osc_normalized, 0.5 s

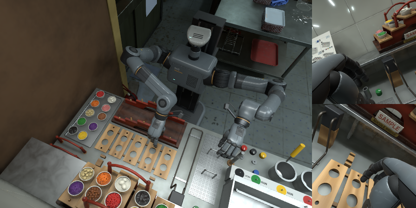R 611 56 912, 3 9 -100, 100 -6 3, 39, tips 17 8 124, 27 84 125, 6 44 75, -13 40 67. L 551 346 1021, 44 -19 -88, -89 -21 -41, 36, tips 17 -20 124, 26 -73 125, 6 -73 125, -15 -73 121. Base. Camera 980 220 1869, -49 -25 -84, -49 87 3

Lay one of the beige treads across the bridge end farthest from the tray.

[0.293, 0.402, -0.455, 0.135, 0.110, -0.151, 0.60, 0.000, 0.059, 0.000, -0.007, -0.071, -0.003, 0.000, 0.000, 0.000, 0.000, 0.000, 0.000, 0.000, 0.000, 0.000, 0.000, 0.000, 0.000, 0.24, 0.000, 0.000, 0.000, 0.000, 0.000, 0.000, 0.000, 0.000, 0.000, 0.000, 0.000, 0.000, 0.000, 0.000, 0.000]
